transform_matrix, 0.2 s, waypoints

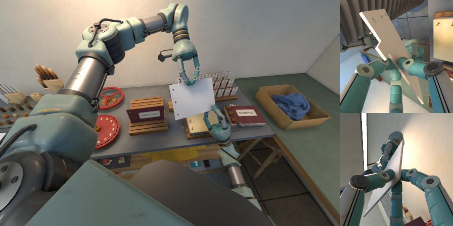R 521 57 218, 28 58 76, 45 62 -64, 7, tips 0 -11 147, 9 6 147, -10 6 147. L 505 167 324, -49 -49 -73, 42 60 -68, 0, tips 0 10 145, 4 -4 145, -5 -4 145. Base. Head 28 48. Camera 96 38 623, 58 31 -75, 46 -89 0
right matrix: 0.847 0.452 0.279 0.521 -0.523 0.621 0.584 0.057 0.091 -0.641 0.763 0.218; gripper: 0.007; thumb: 0.000 -0.011 0.147; index: 0.009 0.006 0.147; middle: -0.010 0.006 0.147
left matrix: -0.768 0.416 -0.487 0.505 0.634 0.602 -0.485 0.167 0.091 -0.681 -0.726 0.324; gripper: 0.000; thumb: 0.000 0.010 0.145; index: 0.004 -0.004 0.145; middle: -0.005 -0.004 0.145
base: 0.000 0.000 0.000
head: 0.483 0.844

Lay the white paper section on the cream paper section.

right matrix: 0.848 0.452 0.278 0.521 -0.523 0.622 0.584 0.057 0.091 -0.640 0.763 0.218; gripper: 0.000; thumb: 0.000 0.004 0.138; index: -0.008 -0.005 0.134; middle: 0.006 -0.004 0.135
left matrix: -0.767 0.416 -0.488 0.505 0.635 0.601 -0.485 0.167 0.091 -0.682 -0.726 0.324; gripper: 0.034; thumb: 0.000 -0.017 0.127; index: -0.026 0.015 0.115; middle: 0.026 0.015 0.115
head: 0.481 0.844
